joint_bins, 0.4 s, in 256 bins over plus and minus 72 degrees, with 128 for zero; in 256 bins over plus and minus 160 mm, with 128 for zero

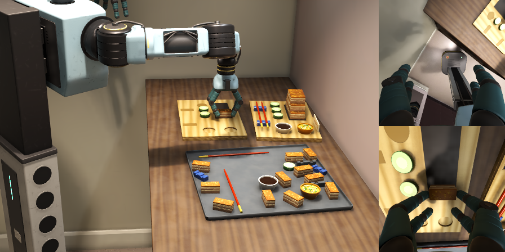R joints 91 32 -111 79 94 -75 82, 527 -185 43, -5 -7 -100, 81 -59 0, 49, tips 19 -31 131, 19 34 131, -19 26 130, -19 -26 130. L joints 148 59 -117 121 -54 97 -32, 349 219 335, 0 0 -100, 0 -100 0, 112, tips 19 66 131, 19 -66 131, -19 -66 131, -19 66 131. Torso joints 731. Base. Camera -676 -1403 789, 59 69 -43, 76 -65 2

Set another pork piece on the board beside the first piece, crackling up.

128 128 128 128 128 128 128 137 128 124 128 128 129 128 128 133 129 128 121 129 128 128 128 128 128 128 128 255 128 128 128 128 128 128 128 128 128 128 128 128 128 128 128 128
